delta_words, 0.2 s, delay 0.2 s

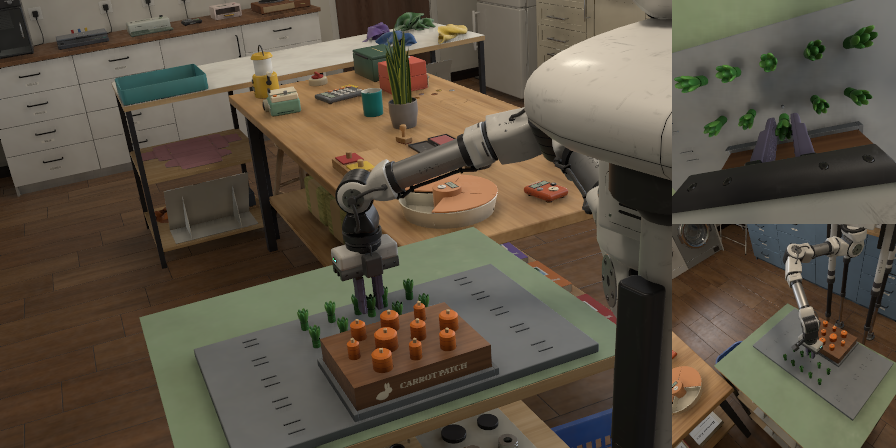R -22 708 1261, 0 100 1, 94 0 34, 20. Base. Camera 784, -5 39 92, 99 12 0

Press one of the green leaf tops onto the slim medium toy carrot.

R right 53 up 68 near 74 tipaway 0 close 6 B500500500
